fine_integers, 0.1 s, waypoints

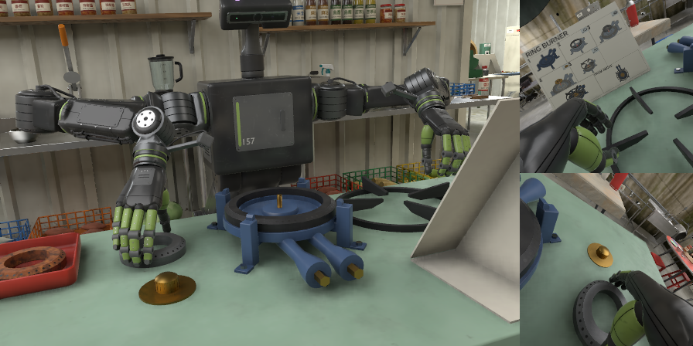R 434 -327 16, 2 -1 -100, 93 -38 2, 96, tips 15 -22 118, 21 115 119, 4 116 120, -12 116 116, -28 113 95. L 429 273 75, 15 -21 -97, -99 0 -15, 32, tips 15 -23 124, 21 -71 125, 4 -70 125, -12 -71 121, -27 -73 110. Base. Camera 1195 -368 325, -92 29 -25, 31 95 -5
43394,-32712,1600,25916,17451,154,9600,1530,-2211,11772,2116,11514,11910,369,11597,12033,-1221,11627,11613,-2846,11340,9545,42862,27332,7528,21524,-21881,3981,3207,1526,-2323,12400,2148,-7061,12545,397,-7000,12496,-1229,-7076,12109,-2713,-7277,10955,0,0,0

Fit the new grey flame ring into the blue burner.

43422,-32728,1069,25913,17440,168,9589,1542,-1755,12017,2119,10932,12228,369,11107,12347,-1225,11228,11848,-2842,10995,9876,42844,27326,7539,21577,-21807,4049,3280,1528,-2330,12391,2150,-7031,12555,335,-7074,12501,-1231,-7156,12111,-2707,-7296,10955,-11,22,1
